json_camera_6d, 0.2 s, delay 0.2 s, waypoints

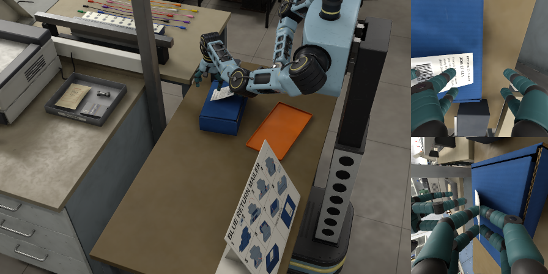R 124 -204 2068, -78 24 57, 57 66 49, 0, tips 19 -5 130, 19 5 130, -19 5 130, -19 -5 130. L 17 -228 2083, -2 68 73, -97 -20 16, 75, tips 19 46 131, 19 -45 131, -19 -45 131, -19 46 131. Base. Camera 1491, -4 -69 -72
{"right": {"position": [0.124, -0.204, 2.068], "rotation": [0.261, -0.709, 0.655, 0.565, 0.662, 0.492], "gripper": 0.000, "thumb": [0.019, -0.005, 0.130], "index": [0.019, 0.005, 0.130], "middle": [-0.019, 0.005, 0.130], "ring": [-0.019, -0.005, 0.130]}, "left": {"position": [0.017, -0.228, 2.083], "rotation": [-0.257, 0.707, -0.659, -0.966, -0.200, 0.162], "gripper": 0.075, "thumb": [0.019, 0.046, 0.131], "index": [0.019, -0.045, 0.131], "middle": [-0.019, -0.045, 0.131], "ring": [-0.019, 0.046, 0.131]}, "base": [0.000, 0.000, 0.000]}

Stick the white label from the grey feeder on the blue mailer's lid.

{"right": {"position": [0.125, -0.192, 2.081], "rotation": [0.259, -0.708, 0.657, 0.715, 0.598, 0.362], "gripper": 0.000, "thumb": [0.019, 0.013, 0.120], "index": [0.019, -0.023, 0.112], "middle": [-0.019, -0.021, 0.112], "ring": [-0.019, 0.021, 0.112]}, "left": {"position": [0.023, -0.204, 2.109], "rotation": [-0.245, 0.708, -0.662, -0.970, -0.187, 0.158], "gripper": 0.075, "thumb": [0.019, 0.046, 0.131], "index": [0.019, -0.046, 0.131], "middle": [-0.019, -0.046, 0.131], "ring": [-0.019, 0.046, 0.131]}, "base": [0.000, 0.000, 0.000]}
